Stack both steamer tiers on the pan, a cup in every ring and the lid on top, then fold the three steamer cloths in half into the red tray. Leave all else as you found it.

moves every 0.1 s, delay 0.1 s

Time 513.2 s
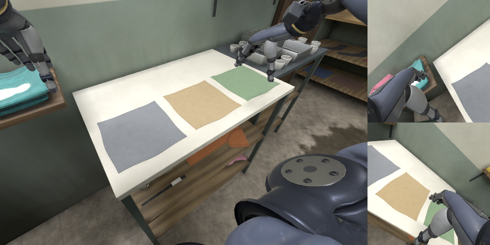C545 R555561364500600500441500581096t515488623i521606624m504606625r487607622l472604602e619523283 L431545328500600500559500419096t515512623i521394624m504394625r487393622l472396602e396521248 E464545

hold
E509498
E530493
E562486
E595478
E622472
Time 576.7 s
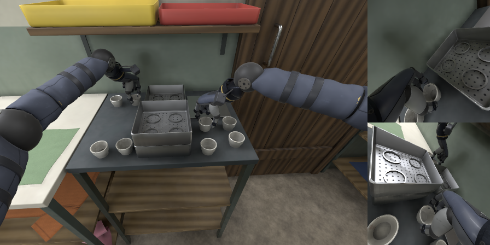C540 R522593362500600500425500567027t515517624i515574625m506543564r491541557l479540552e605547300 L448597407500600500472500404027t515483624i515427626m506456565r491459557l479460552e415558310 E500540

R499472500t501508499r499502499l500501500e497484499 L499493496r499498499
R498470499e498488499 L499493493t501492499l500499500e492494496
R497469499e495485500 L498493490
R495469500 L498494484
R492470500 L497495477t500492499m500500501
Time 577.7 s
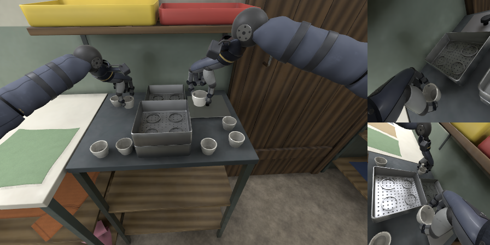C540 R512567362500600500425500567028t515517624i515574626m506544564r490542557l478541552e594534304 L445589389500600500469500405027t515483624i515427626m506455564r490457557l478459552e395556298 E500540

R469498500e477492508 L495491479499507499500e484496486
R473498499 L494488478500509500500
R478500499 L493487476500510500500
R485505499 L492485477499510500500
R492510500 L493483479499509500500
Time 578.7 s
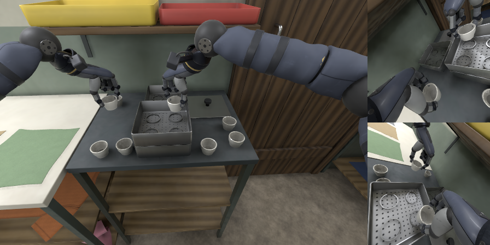C540 R495574362500600500425500567028t515517624i515574626m506544564r490542557l478541552e584536309 L438575369500600500442500418027t515483624i515427626m506455564r490457557l478459552e383553286 E500540

R500507500 L498493495500502500500
hold
hold
hold
R500503500
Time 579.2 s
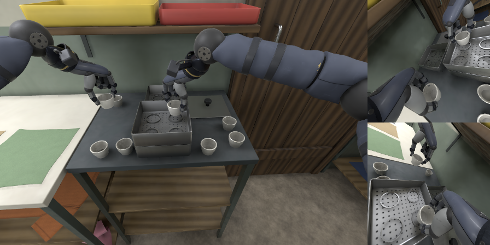C540 R495577362500600500425500567028t515517624i515574626m506544564r490542557l478541552e584537309 L437573367500600500440500420027t515483624i515427626m506455564r490457557l478459552e382553286 E500540

R501506500
R501508500
R500508500e500500500
R500508500
R500507499
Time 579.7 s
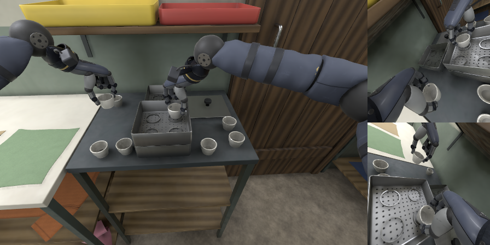C540 R495581362500600500425500567028t515517624i515574626m506544564r490542557l478541552e585538309 L437573367500600500440500420027t515483624i515427626m506455564r490457557l478459552e383553286 E500540

R500506499
R500505500
hold
hold
hold
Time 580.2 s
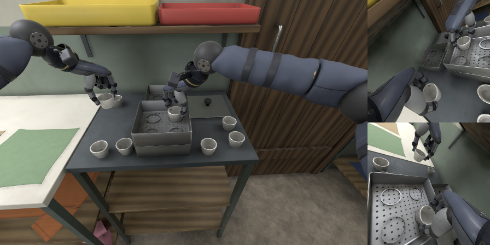C540 R495583362500600500425500567028t515517624i515574626m506544564r490542557l478541552e585539309 L437573367500600500440500420027t515483624i515427626m506455564r490457557l478459552e383553286 E500540

hold
Rt500506499i501494499
Rt500502500i500498500
Rt500499500i500501500
Rt500498500i500502500
Rt500497500i500503500
Rt500496500i500504500
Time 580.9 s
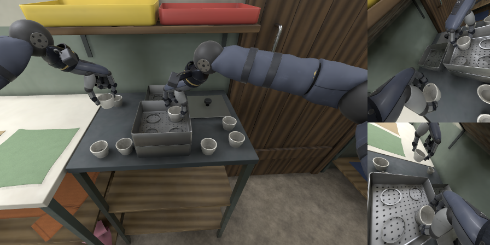C540 R495583362500600500425500567031t514514624i515577626m506544564r490542557l478541552e585539309 L437573367500600500440500420027t515483624i515427626m506455564r490457557l478459552e383553286 E500540

Rt500495500i500507500m500499504r500498503l501498502
Rt500497500m500500506r500497504l500498505
Rt501499500m500500506r500499506
Rm500500506
Ri501500500r500501503l501500502
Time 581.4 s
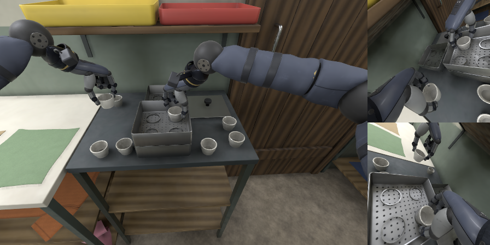C540 R495583362500600500425500567038t515511624i515583626m506544572r490540563l478539557e585539309 L437573367500600500440500420027t515483624i515427626m506455564r490457557l478459552e383553286 E500540

Rm500500503r500500502l501500502
Rr500500502 Lt502492499r500500501
Rl500500502
Rr500500501
L500499500
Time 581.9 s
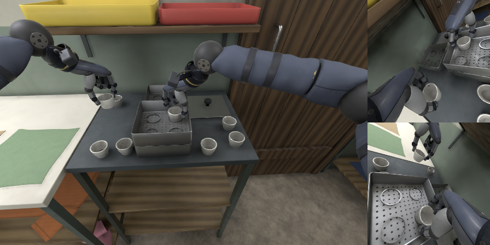C540 R495583362500600500425500567038t515511624i515583626m506544574r490540566l478539559e585539309 L437573367500600500440500420027t516483624i515427626m506455564r490458557l478459552e383553286 E500540

R500496500 L502497499
R500491500 L505494498500501500500
R500485500 L509491497500502500500
R501482500t500499500 L512489497500503500500
R506482500 L519489495500503500500e506492506
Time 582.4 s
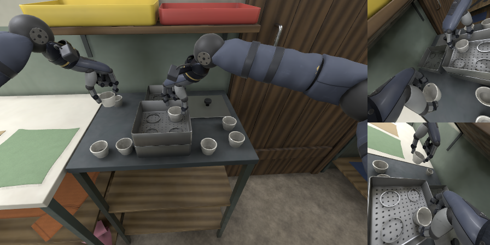C540 R495577362500600500425500567038t515511624i515583626m506544574r490540566l478539560e584537309 L441569366500600500438500421027t516483624i515427626m506455564r490458557l478459552e384551287 E500540

R513484500t500498500i500502500 L524492494500503500500t500492499e507493507
R522487501 L526494494500504500500e508495508
R529492503 L526496494500503500500
R532495503t500499500 L525497495500502500500
R532498503 L524498496
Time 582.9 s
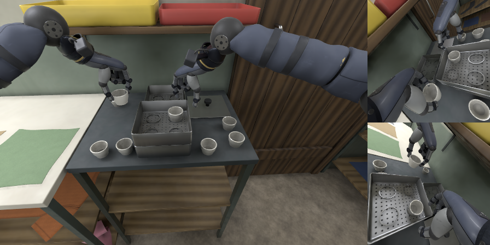C540 R507571363500600500425500567041t515509624i515585626m506544574r490540566l478539560e593536305 L455567363500600500434500425027t516483624i515427626m506455564r490458557l478459552e388549292 E500540

R532500503e520501490 L522499497
R532502502 L521500497
R532503502 L519500497
R532506503 L518500498
R532507503 L517500499
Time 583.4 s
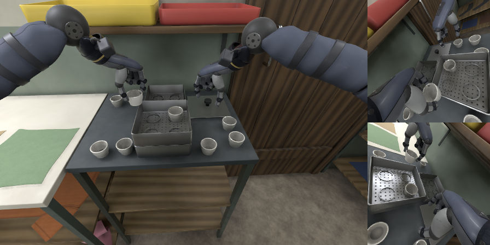C540 R525572365500600500425500567041t515508624i515585626m506544574r490540566l478539560e604539299 L466566362500600500434500425027t516483624i515427626m506455564r490458557l478459552e393548296 E500540

R531508503 L517500498
R530510502 L516501498t499492499
R529512502 L515502499
R524516502e513507490 L511504500e504498503
R517518501 L508507500
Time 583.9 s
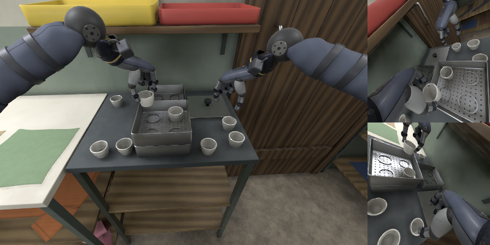C540 R541579366500600500425500567041t515508624i515585626m506544574r490540566l478539560e613544293 L474568361500600500434500425027t514483624i515427626m506455564r490458557l478459552e397547299 E500540

R510519500 L505511500
R506519500 L503516500
R504517501 L502515500
R502513500 L501513500
R501510499 L500509499
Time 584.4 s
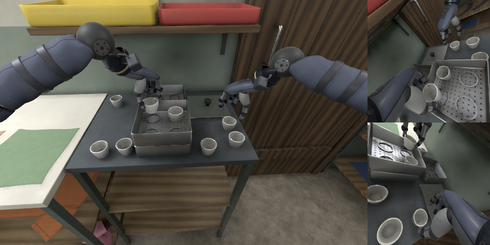C540 R545588366500600500425500567041t515508624i515585626m506544574r490540566l478539560e616549292 L476575361500600500434500425027t514483624i515427626m506455564r490458557l478459552e397550299 E500540

R501507500 L500506500
L500503500
hold
hold
R500503499 L500502500
R500507499 L500506500
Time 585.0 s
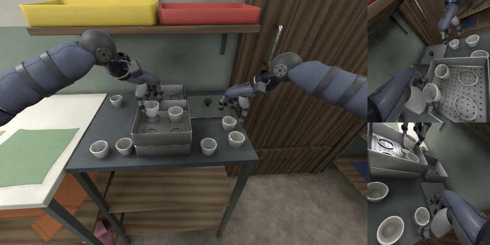C540 R545591366500600500425500567041t515508624i515585626m506544574r490540566l478539560e616550292 L476577361500600500434500425027t514483624i515427626m506455564r490458557l478459552e397551299 E500540

R500510500 L500508499
R500510500 L500508499
R500510500 L500508500t502492499
R500510500 L500508500
R500508500 L500507500
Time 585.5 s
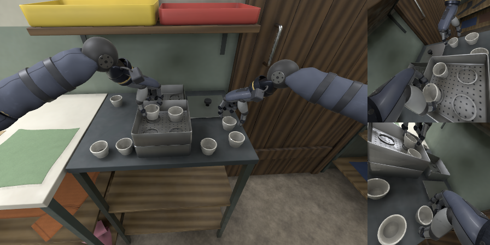C540 R545596366500600500425500567041t515508624i515585626m506544574r490540566l478539560e616552292 L476581361500600500434500425027t515483624i515427626m506455564r490458557l478459552e396554299 E500540

R500505500 L500505500
hold
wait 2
Rt500505500i500496500 Lt500496499i500504499
Lt499500500i500501500
Rt500505500i500496500 Lt500501500i500498500
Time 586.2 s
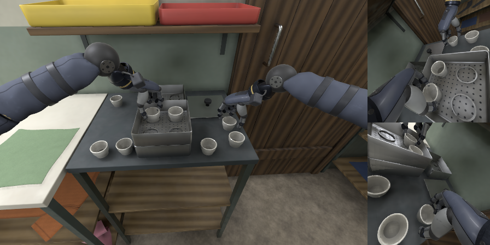C540 R545598366500600500425500567038t515510624i515583626m506544574r490540566l478539560e617553292 L476583361500600500434500425028t515484624i515427626m506455564r490458557l478459552e396554299 E500540

Rt500504500i500496500 Lt500503500i500497500
Rt500504500i500495500 Lt500504500i500496500
Lt500507500i500491500m500501503r500500502l500501502
Rt500503500i500495500 Lt500504500i500493500m500501505r500500503l501502503
Rt500504500i500495500 Lt500501500m500500506r500500504l500502506
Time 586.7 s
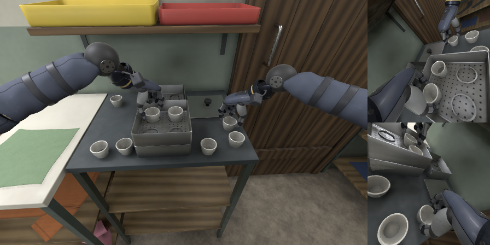C540 R545598366500600500425500567030t515516624i515577626m506544574r490540566l478539560e617553292 L476583361500600500434500425038t515490624i515418626m506456567r490458559l478460554e396554299 E500540

Rt500501500i500498500 Lm500500506r500502505
Rt500506499i500494499m500500499r500500499l500500499 Lm500500505r500502504
Rt501510499i501490498m500500497r500500497l501500497 Lr500502503l501500502
Rt501511499i501489498 Lm500500502r500500502
Rt501513498i501488498m500500497r500500497 Lr500500502
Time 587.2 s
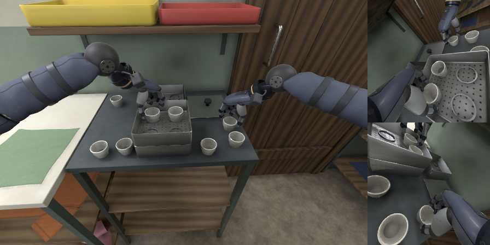C540 R545598366500600500425500567028t515517624i515575625m506544572r490540564l479539558e617553292 L476583361500600500434500425038t515489624i515417626m506456573r490460565l479461559e396554299 E500540

Rm500500497r500500497l501501497
Rm500500497
Rm500500497r500500497
Ri501488498m500500497r500501497l500500498
R500498499t501510498i501489498m500500497l500500498 L500498500
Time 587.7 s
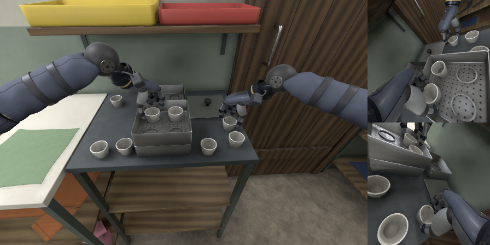C540 R545598366500600500425500567027t515518624i515575625m506544567r490541560l479540554e617553292 L476583361500600500434500425038t515489624i515417626m506456574r490460566l479461559e396554299 E500540

R500494499t501509499i501490499m500500497r500501497l500500498e500493499 L500494500
R500488500i501491499m500500497l500501498 L500489499e499493499
R499482499m500501498r500501498 L500486499
R497478498t500508499i500492499 L498485500
R495476497r499502499l500501500 L496486500
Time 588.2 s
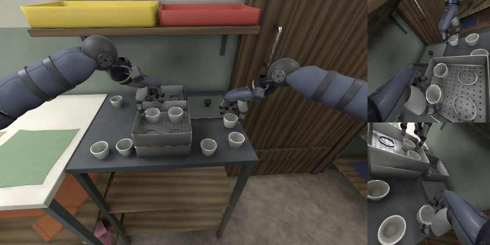C540 R544591366500600500425500567028t515517624i515575626m506545563r490542556l479541551e616549292 L476578361500600500434500425038t515489624i515417626m506456574r490460566l479461559e396552299 E500540

R492474495r499501500 L490487501500499500500t500501500i500499500
R487474492t501508499 L479490502500498500500
R484477490 L471493502500497500500t500502500i500498500
R482480490m500500501 L468495502500496500500
R481483490 L468497504500496500500t500502500
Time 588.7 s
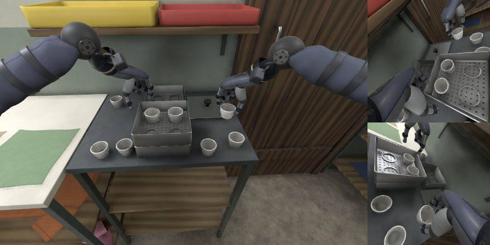C540 R537578362500600500425500567028t515517624i515575626m506545563r490543557l478542551e614543293 L464573362500600500437500422040t515491624i515415626m506456574r490460566l479461559e391551295 E500540

R480484488 L469499506500495500500
R478485487 L470503509500494500500
R476485487 L472508512500493500500e492501492
R476487488 L474512514500493500500
R477489488 L477514516500493501500
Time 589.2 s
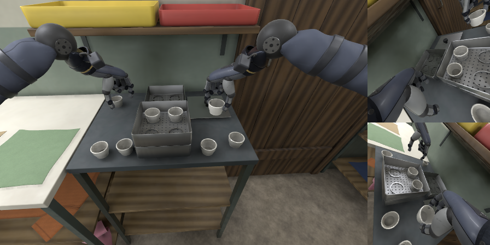C540 R525570355500600500425500567028t515517624i515575626m506545564r490543557l478542551e609538296 L448576367501600500447500415041t515492624i515415626m506456574r490460566l479461559e386552289 E500540

R477492488 L479516518500492501500
R477493488e488490505 L481516519501492500500
R475495488e486489505 L482516520500492500500
R473498488e484491507 L483515522500492500500
R471500488e484493508 L485514523501493500500
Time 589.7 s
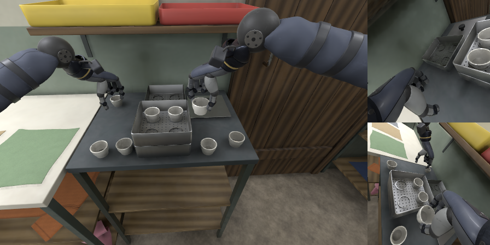C540 R512566348500600500425500567028t515517624i515575626m506545564r490543557l478542551e602532299 L437583379500600499460500408041t515492624i515415626m506456574r490460566l479461559e387555291 E500540

R471500488e481493509 L486513523501493500500
R472500489e482494508 L487512524500493500500
R475500490e483494507 L488510525500494501500
R482503494t499508499r500500501e487496505 L491508526501496501500
R490506497 L493505526501498500500
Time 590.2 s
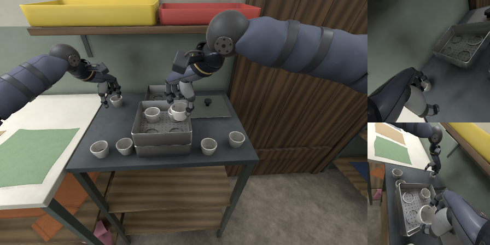C540 R498567343500600500425500567028t515517624i515575626m506545564r490543557l478542551e592529303 L430590392500600500470500404041t515492624i515415626m506456574r490460566l479461559e393557297 E500540

R496509499 L494503524
R498513500 L495502521
R499515500 L496501517
R499514499 L497500515
R500511499 L498499512
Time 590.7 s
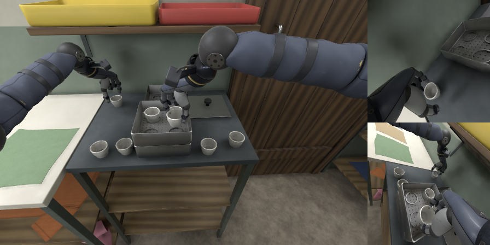C540 R496575343500600500425500567028t513517624i515575626m506545564r490543557l478542551e592532304 L427591404501600500471500404041t515492624i515415626m506456574r490460566l479461559e404556304 E500540

R500508500t502507499 L499499508
R500504500 L499500505
L500500502
hold
R500500500
hold
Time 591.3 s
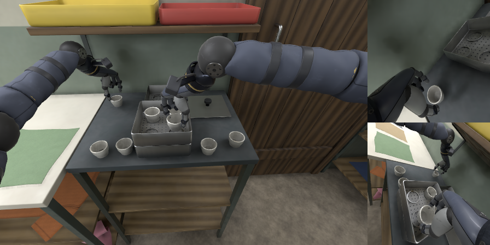C540 R496576343500600500425500567028t515517624i515575626m506545564r490543557l478542551e592533305 L427591406500600500471500404041t515492624i515415626m506456574r490460566l479461559e407556306 E500540

R500502500 L500502500
R500506499 L500507500
R500510499 L500511500
R500512500 L499512500
R500511500 L499511500
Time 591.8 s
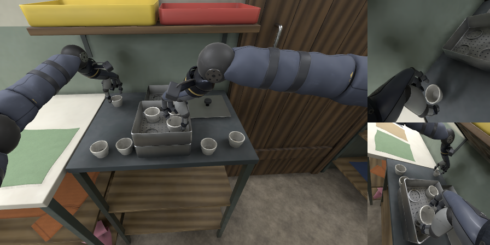C540 R496580342500600500425500567028t515517624i515575626m506545564r490543557l478542551e592535305 L427595406500600500471500404041t515492624i515415626m506456574r490460566l479461559e406558306 E500540

R500508499 L500509500
R500505499 L500505500e499499500
R500502500
hold
hold
